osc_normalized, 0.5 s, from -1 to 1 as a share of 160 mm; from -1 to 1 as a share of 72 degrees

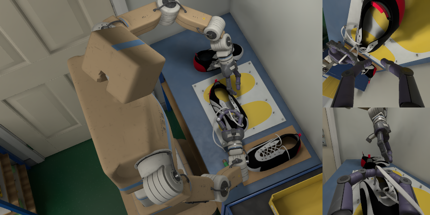R 395 23 105, 28 96 7, 96 -29 0, 0, tips 0 -8 131, 0 5 131. L 460 87 118, 5 -57 -82, 73 58 -35, 20, tips 0 19 146, 0 -18 147. Base. Camera 51 -580 1660, 5 43 -90, 92 -37 -12

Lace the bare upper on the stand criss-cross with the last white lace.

[-0.001, 0.006, -0.014, 0.000, 0.000, 0.000, 1.00, 0.000, 0.000, 0.000, 0.000, 0.000, 0.000, 0.000, 0.000, 0.000, 0.000, 0.000, 0.000, 0.68, 0.000, 0.000, 0.000, 0.000, 0.000, 0.000, 0.000, 0.000, 0.000]
